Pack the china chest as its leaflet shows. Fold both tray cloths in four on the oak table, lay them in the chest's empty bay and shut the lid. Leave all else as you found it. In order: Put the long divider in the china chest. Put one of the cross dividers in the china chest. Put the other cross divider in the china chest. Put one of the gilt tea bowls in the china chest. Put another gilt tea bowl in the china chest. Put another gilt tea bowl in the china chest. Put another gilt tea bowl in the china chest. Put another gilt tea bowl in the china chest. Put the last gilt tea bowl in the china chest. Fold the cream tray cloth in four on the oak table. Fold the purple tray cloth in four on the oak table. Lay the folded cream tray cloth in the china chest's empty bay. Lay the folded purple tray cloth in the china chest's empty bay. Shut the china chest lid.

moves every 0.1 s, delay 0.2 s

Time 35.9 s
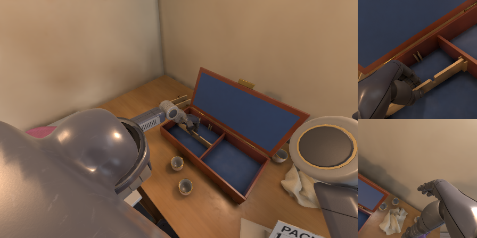C548 R610531306500600500571500571096t515488623i521606624m504606625r487607622l472604602e560547271 L521654363512598486424500435000t515462625i521446625m503447624r487448621l473449608e428607312 E545547

L500500499t500491497i499505498m501503499r500501500
L499499499t500501500i501499500m500499500r500499500l500499500
Lt500502500i502498500m500498500r500498500l500498500
Lt500503500i501497500m499497500r500496500l500496500
Lt500503500i500496500m500496500r500495500l500495500
Lt500511499i500487500m500487500r500488500l499484501
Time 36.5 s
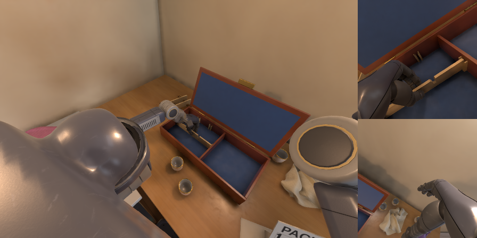C548 R610531306500600500571500571096t515488623i521606624m504606625r487607622l472604602e560547271 L521654363512598486424500435004t515464625i521445625m503446625r487447621l473449608e428607312 E545547

L501499498t500509499i500490500m501488500r500488501
Lr500490501
Lt500502500l500494500
L500495499
L500491499
